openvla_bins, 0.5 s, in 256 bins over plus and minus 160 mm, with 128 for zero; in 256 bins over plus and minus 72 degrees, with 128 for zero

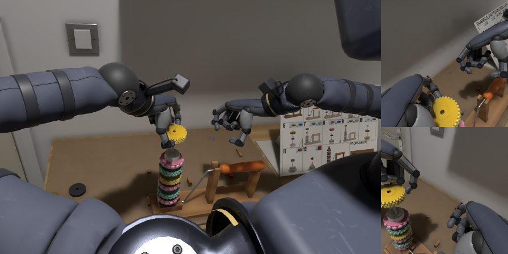R 80 26 711, -47 83 29, -56 -54 63, 26, tips 16 18 106, 16 76 108, 6 43 74, -10 40 66, -21 39 60. L -34 20 651, 27 79 55, -19 60 -77, 34, tips 16 -13 112, 15 -80 112, 6 -45 63, -10 -43 56, -22 -42 51. Base. Camera 670, 11 -81 -58

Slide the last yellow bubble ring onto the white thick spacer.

128 128 128 128 128 128 70 128 128 128 128 128 128 128 128 128 128 128 128 128 128 128 127 142 137 128 128 128 50 128 128 128 128 128 128 128 128 128 128 128 128 128 128 128 128 128 128
